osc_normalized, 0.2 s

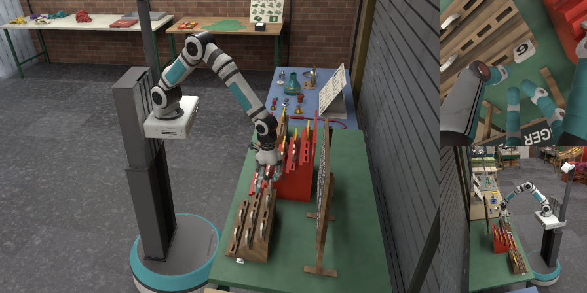R 560 -279 215, 9 -1 -100, 99 -7 9, 20, tips 0 -18 147, 113 -37 129, 10 15 146, -11 14 147, -112 -36 130. Base. Camera 569 -1501 1144, -15 83 -54, 99 15 -5

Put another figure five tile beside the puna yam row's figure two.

[-0.138, -0.255, -0.055, 0.000, 0.000, 0.000, 0.75, 0.000, 0.000, 0.000, 0.000, 0.000, 0.000, 0.000, 0.000, 0.000, 0.000, 0.000, 0.000, 0.000, 0.000, 0.000, 0.000, 0.000, 0.000]
